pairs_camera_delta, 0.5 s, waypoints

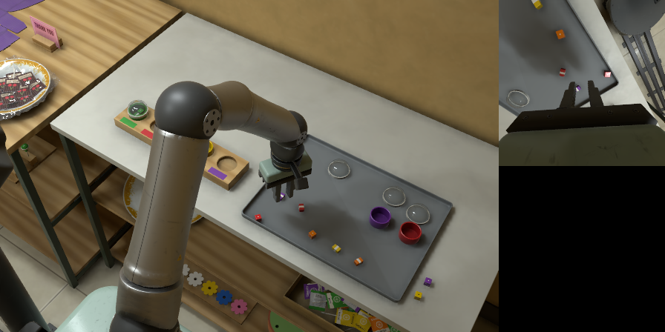R 80 66 1380, -1 64 77, -92 31 -26, 23. Base. Camera 1181, 1 -64 -77

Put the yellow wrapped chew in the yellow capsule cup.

position x=+123 y=+96 z=-55 rotation rx=+0.5 ry=-13.2 rz=-16.0 | base forward=+0 left=+0 turn_left=+0.0
